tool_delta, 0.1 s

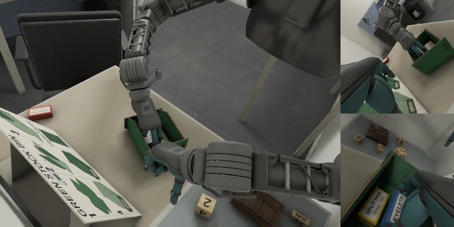R 15 651 511, 0 100 1, 46 1 -89, 66, tips 16 8 124, 24 89 125, 7 89 125, -10 43 55. L 43 519 285, -25 96 -10, 55 5 -83, 72, tips 15 12 123, 15 -105 124, 6 -43 74, -10 -40 66. Base. Camera 1503, 9 72 68, 99 -13 0

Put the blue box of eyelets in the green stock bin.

R500499520500500500486t501516499i499493500m500491499r500500500 L500500500500500500499t500500500i500500500m500500500r500500499 B500500500
